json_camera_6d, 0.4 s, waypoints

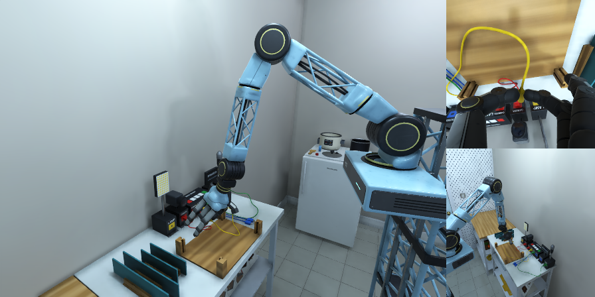R -58 310 1053, -32 83 45, -70 11 -70, 6, tips 0 -14 158, 30 94 176, 0 15 160, -30 98 175. Camera 710, 1 -96 -28
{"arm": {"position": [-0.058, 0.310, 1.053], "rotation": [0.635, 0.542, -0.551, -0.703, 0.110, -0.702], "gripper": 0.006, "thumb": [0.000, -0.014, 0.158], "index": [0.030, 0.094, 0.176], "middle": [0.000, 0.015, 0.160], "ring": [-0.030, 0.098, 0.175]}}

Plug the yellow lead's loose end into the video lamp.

{"arm": {"position": [-0.135, 0.300, 1.098], "rotation": [0.716, 0.522, -0.463, -0.599, 0.118, -0.792], "gripper": 0.000, "thumb": [0.000, 0.007, 0.143], "index": [0.030, 0.094, 0.176], "middle": [0.000, -0.018, 0.135], "ring": [-0.030, 0.095, 0.176]}}
